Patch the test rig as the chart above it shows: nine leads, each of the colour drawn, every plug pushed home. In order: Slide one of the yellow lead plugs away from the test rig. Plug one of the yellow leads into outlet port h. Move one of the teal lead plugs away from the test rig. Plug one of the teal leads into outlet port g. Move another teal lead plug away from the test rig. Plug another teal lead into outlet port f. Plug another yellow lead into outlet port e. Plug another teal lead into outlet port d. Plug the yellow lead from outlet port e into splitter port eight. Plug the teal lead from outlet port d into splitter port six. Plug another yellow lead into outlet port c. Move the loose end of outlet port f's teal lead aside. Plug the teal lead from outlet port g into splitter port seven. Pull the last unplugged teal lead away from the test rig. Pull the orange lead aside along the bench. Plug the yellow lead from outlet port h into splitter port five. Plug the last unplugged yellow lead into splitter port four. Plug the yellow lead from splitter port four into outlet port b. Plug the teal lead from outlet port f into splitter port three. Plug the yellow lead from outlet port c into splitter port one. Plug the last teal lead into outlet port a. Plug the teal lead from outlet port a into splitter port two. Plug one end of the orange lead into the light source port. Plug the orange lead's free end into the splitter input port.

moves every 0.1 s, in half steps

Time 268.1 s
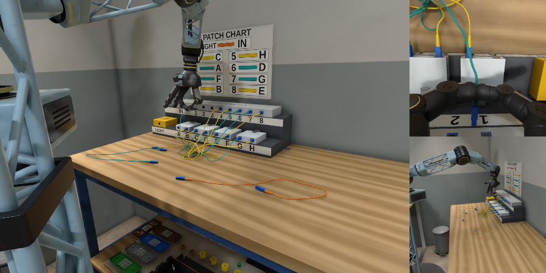C517 R480552538489599495424494564000t500488659i530617664m500506661r470614665e487448430

R484492533m500492496r500501499
R494496517t500506496i500499501m500491495
Ri500497502r500499501
Rt500507496m500490494r500499501
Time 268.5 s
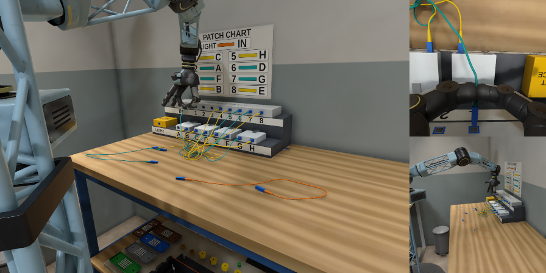C517 R478551542489599495423495564000t500488659i530616664m500506661r470615665e483450434

R500500500t500507495i500499501m500489493r500498502
Rt500508495i500497502m500488493
Rm500488492r500497502
R501500502i500499501m500487492
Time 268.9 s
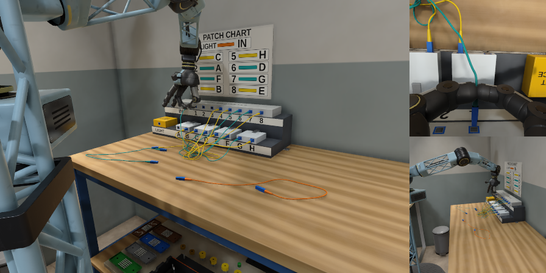C517 R478551542489599495423495564000t500488659i530613666m500507661r470612667e484450434

R504502507t500509494i500498501m500486491r500497501
R506502510
R506502508t500510494i500499500m500485490r500498501
R504500507t500510493i500497502m500484489
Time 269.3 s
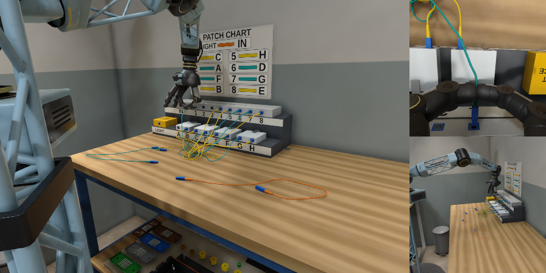C517 R479552543489599495423495564000t500488659i530612667m500507661r470609668e483452436

R505498505t500511493i500496502m500483489r500498502
R503500505
R503500503i500496502m500482488r500498502
Rt500512492i500498502m500481487r500497501
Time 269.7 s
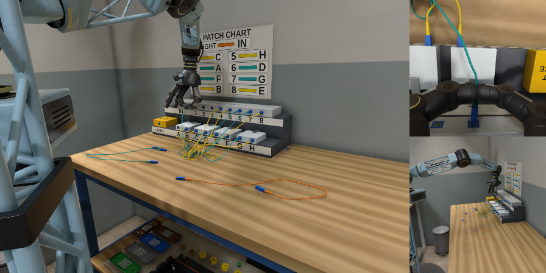C517 R480552544489599495423495564000t500488659i530607670m500507661r470607670e482453436

hold
Rt500513491i500497502m500480486r500498501
Rm500479485r500499501
hold
R503498503t500514490i500497502m500478484r500496502
R503496503t500512492i500494503m500481487r500493503
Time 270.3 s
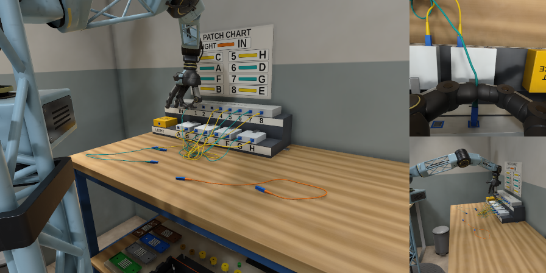C517 R480552544489599495423495564000t500489659i530603672m500507661r470604672e482453436

R503494503t500509494m500485490r500493504
Rt500508495m500488492r500494503
R505496503t500507496i500496502m500490494r500496502
Rt500506496m500491494
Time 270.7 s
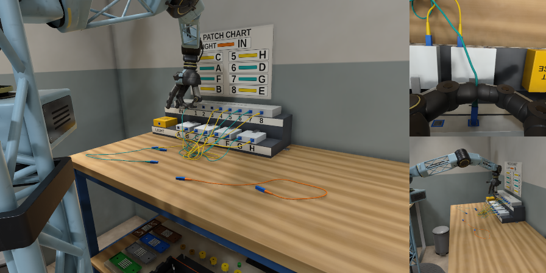C517 R480551544489599495423495564000t500488659i530598675m500507661r470596676e482453437

R507496506t500505497i500497501m500492495
hold
Rm500493496
Rt500504497i500502499r500501500
Ri500504498m500494496r500503499
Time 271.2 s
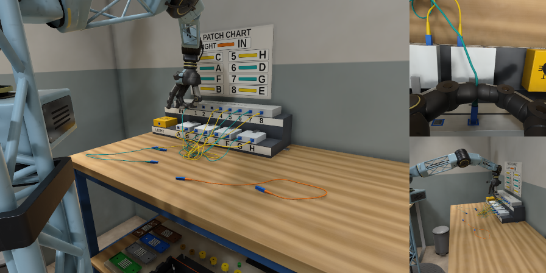C517 R480551544489599495423495564000t500488659i530595676m500507661r470596676e482453437

R505500503499500498500i500505498r500504498
R505500503495500495500i500505498r500505498
R503500505491500487500i500504498r500504498
R501500504486500482500i500503498r500504498
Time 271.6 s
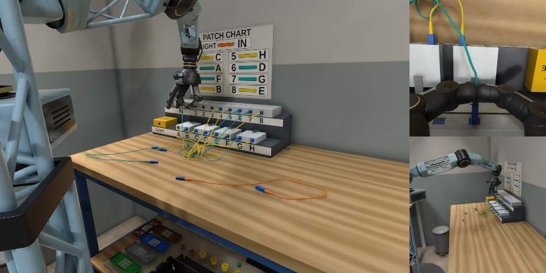C517 R480551545492599492423500564000t500488659i530601674m500507661r470601674e479454439

R499500504483500477500i500503498
R499502504480500474500r500502498
R499502504480500474500i500502499r500502499
R499504506480500474500
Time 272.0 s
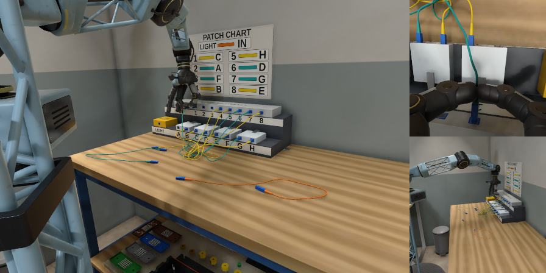C517 R480551545508597479425519563000t500488659i530603672m500507661r470603672e467458447

R501502504478500472500
R501502504478498472500
R499502504478498472500
R501502502480500474500
